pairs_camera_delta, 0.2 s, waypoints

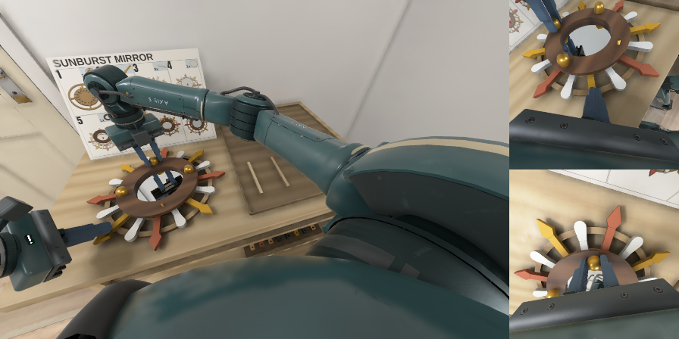R -301 -31 501, 0 70 72, 72 -50 49, 24. L -328 128 367, 33 3 94, 67 70 -25, 0. Base. Head -37 46. Camera 1188, 0 -70 -72

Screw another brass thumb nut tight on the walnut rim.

R: position x=+1 y=+1 z=+0 rotation rx=-0.1 ry=+37.4 rz=+38.6 grip=-10 | L: position x=+0 y=+3 z=+2 rotation rx=-1.0 ry=+0.3 rz=+0.6 grip=+1 | base forward=+0 left=+0 turn_left=+0.0
